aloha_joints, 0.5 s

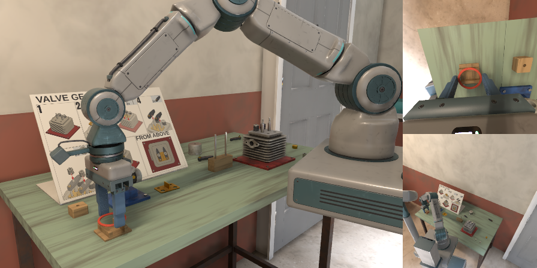R joints -36 56 22 81 -24 48 -12, 453 457 38, -1 0 -100, 97 -22 -1, 57. Torso joints 535. Base. Camera -27 839 336, 54 -81 -21, -83 -56 0
[-0.624, 0.970, 0.380, 1.417, -0.418, 0.839, -0.209, 0.52, 0.535, 0.000, 0.000, 0.000]

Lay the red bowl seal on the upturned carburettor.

[-0.556, 0.784, 0.364, 1.410, -0.294, 1.009, -0.075, 0.46, 0.535, 0.000, 0.000, 0.000]
